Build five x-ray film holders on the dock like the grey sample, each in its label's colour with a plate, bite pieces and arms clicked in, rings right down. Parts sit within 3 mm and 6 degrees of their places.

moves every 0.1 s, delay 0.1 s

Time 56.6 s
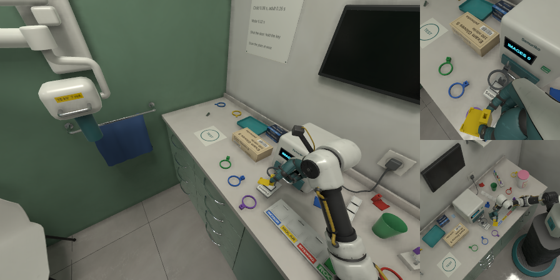C539 R557619341437578496548543576010t516529624i516564626m507545563r490543556l478542551e582623262

B492491504
B496495502
hold
hold
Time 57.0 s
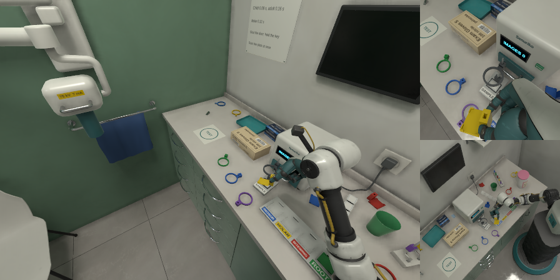C539 R557619341437578496548543576010t516529624i516564626m507545563r490543556l478542551e581623263

hold
hold
hold
hold
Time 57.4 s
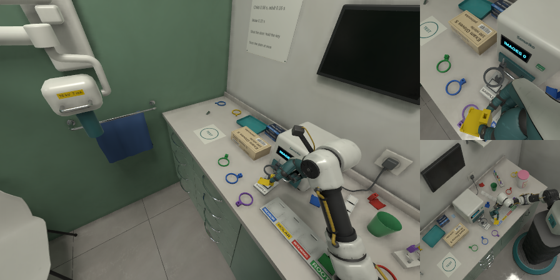C540 R557619341437578496548543576010t516529624i516564626m507545563r490543556l478542551e583623262

hold
hold
R499499500500499500500
R501503498501495500500
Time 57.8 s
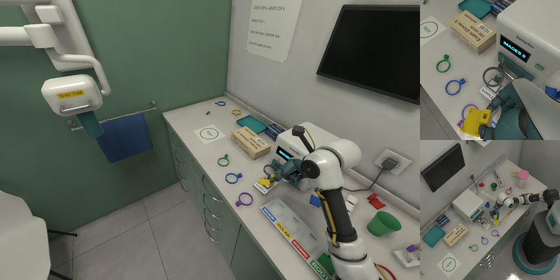C540 R557619341437578496548543576010t516529624i516564626m507545563r490543556l478542551e583623262

R505508495502490500500
R510513492503483501500
R514518489504477502500
R517523487506472503500
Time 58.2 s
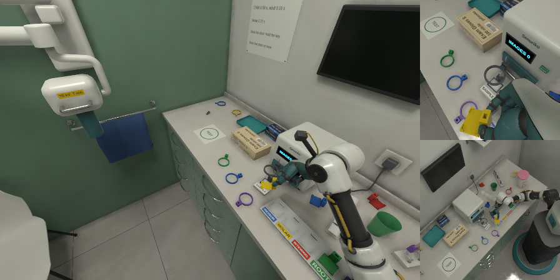C540 R561624339438577486533541585010t516529624i516564626m507545563r490543556l478542551e598616253

R520527487508469504500
R522530488511470506500
R524532488513471508500
R525532487515473509500
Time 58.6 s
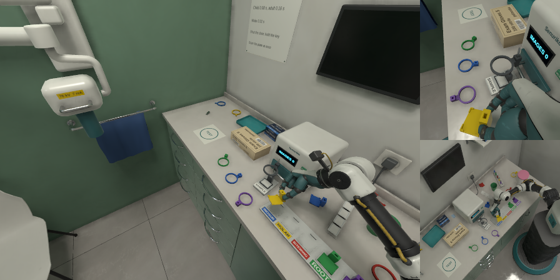C540 R569636333443576470492531595010t516529624i516564626m507545563r490543556l478542551e611603244

R525531485516475510500
R523528484515479510500
R519524486514483508500
R512520490510488505500
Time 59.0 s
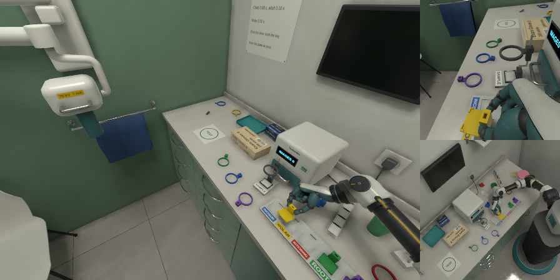C540 R578647327443575467460510591010t516529624i516564626m507545563r490543556l478542551e613601242

R506516494506493502500
R501509497503497501500
R500503499
hold
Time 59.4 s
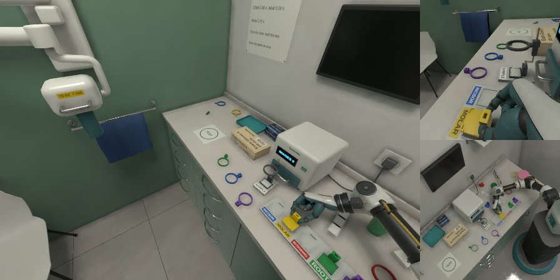C540 R582655324443575468450498586010t516529624i516564626m507545563r490543556l478542551e611603243

hold
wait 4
Rt500511497i501488496
hold
hold
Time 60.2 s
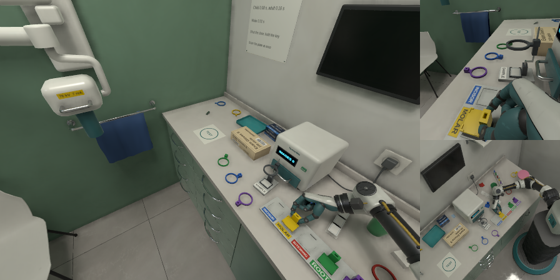C540 R582655324443575468450498586010t516529624i515563626m507545563r490543556l478542551e611604243

R500501500
R500503501499500499500
R501503501
R501501501
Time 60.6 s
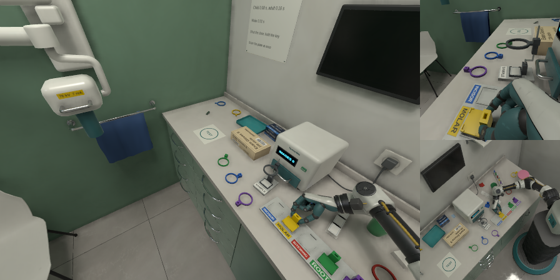C540 R583656324443576468449499586010t515529624i515563625m507545563r490543556l478542551e610604243

R500501500
R499501500
hold
hold
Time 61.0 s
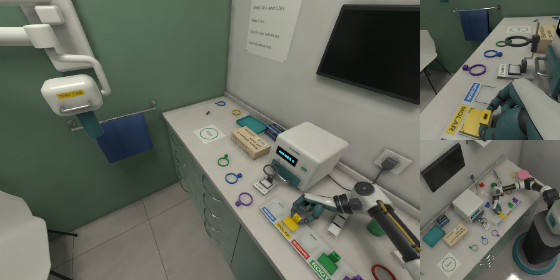C540 R583657325443576467449499586010t515529624i515563625m507545563r490543556l478542551e610605244

hold
Rt501506499i501495499
Rt500501500i500500501
Rt500498500i500502500
Rt500496500i500504500
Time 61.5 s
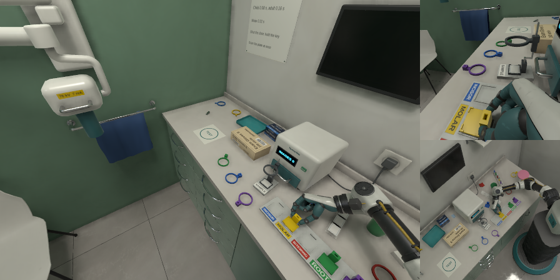C540 R583657325443576467450499586012t514527625i515564626m507545563r490543556l478542551e610605244

Ri500504499
hold
Ri500502500m500499505r500500503l501498503
Rm500499506r500499504l500499503
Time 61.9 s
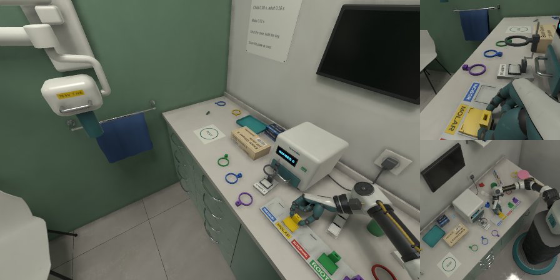C540 R583657325443576467450499586017t514524625i515567625m507545563r490543556l478542551e610605244

R497499498m500500506r500498507l500499504
R492499495501500501500t501500500i500501500m500499506r500500504
R487499494503500502500r500501504l501498504
R484499495504500502500m500499503r500500502
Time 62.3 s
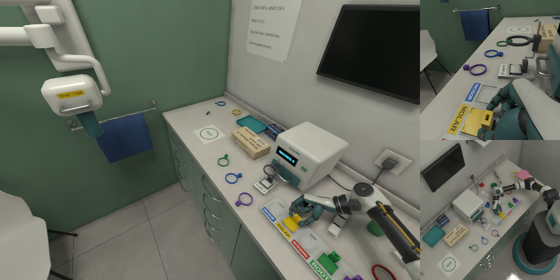C540 R582657324443575468449499586017t514524625i515569625m507544570r490541562l478541555e610605243

R484499499504500502500m499500502r500500502l501499503
R486499507504500502500r500499501
R489503510503500502500r500499501
R493509508502500501500
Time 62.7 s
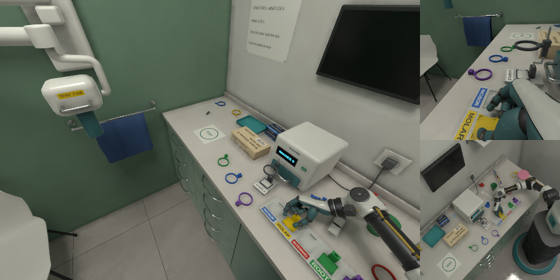C540 R575657325440575473450491586017t515524625i515570625m506543574r490541565l479539559e608608242

R497512503r500499501
R498514501t496503500
R497513501t493503500
R496512501500500501500t490503500
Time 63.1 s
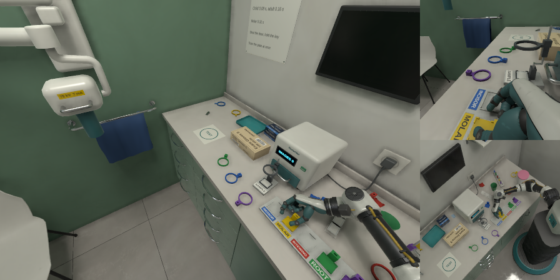C539 R575660327440576473450490586019t523523624i516570625m506543574r490540566l479539559e606610244

R495511501
Rt487503500m501500500
Rt485503501
Rt484503501m500501500
Rt482504500
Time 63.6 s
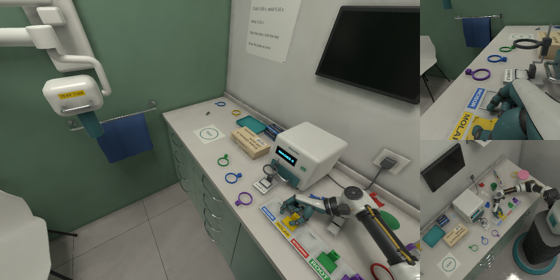C539 R576660328440575473450491586018t524523624i515570625m506544574r490540566l479539559e605610245

Rt481504500
Rt479504500
Rt478504499
R495506501t476505499
R495498501t475505498
R496487502502500498500t476505498
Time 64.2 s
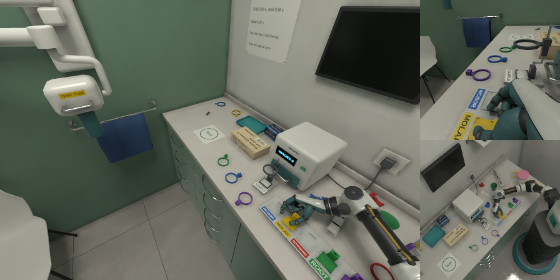C539 R575660327440575473450491586019t521523624i515570625m506544574r490540566l479539559e606610245

R499475503503499492500t479506497
R505471503504498487500
R510474501504497485500t499502500
R513482499504498484500t513497502
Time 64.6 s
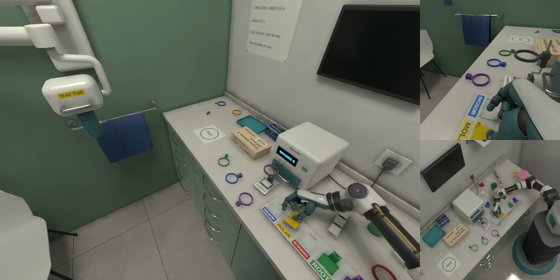C540 R577650326450583475448494585014t498528622i515570625m506544574r490540566l479539559e614599239

R515489498505499486500t516496502
R513495497504499489500
R511498497503499492500
R506499498
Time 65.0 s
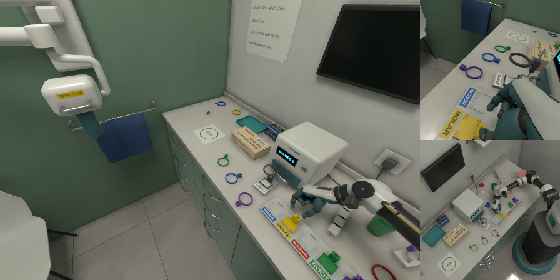C540 R583647326466592479446499584017t513525624i515570625m506544574r490540566l479539559e619592238

R502499499501500498500t501500500
hold
hold
R498500499
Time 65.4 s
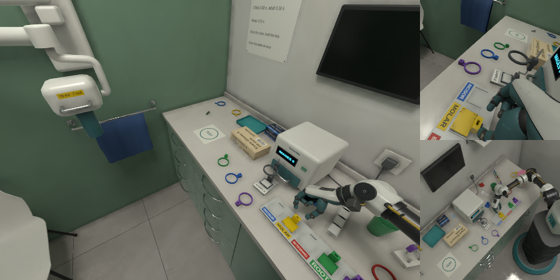C540 R585647326470593481446500584017t515524624i515570625m506544574r490540566l479539559e620588237

R495505496502502502500
R493511494503503504500
R494515494503503503500
R497515497502502502500
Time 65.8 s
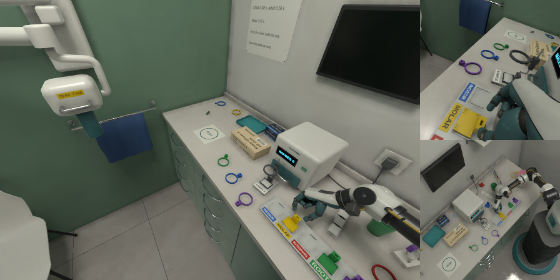C540 R583651324466593484448496585017t515524624i515570625m506544574r490540566l479539559e621588235

R498513500501501501500
R499510501
hold
hold
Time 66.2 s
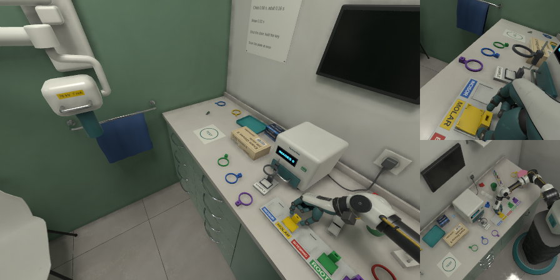C540 R583656324465592486449494586017t515524624i515570625m506544574r490540566l479539559e618593234

hold
Rt500505500i499496500
hold
Rt500505500i500496500
Rt500504500i500495500
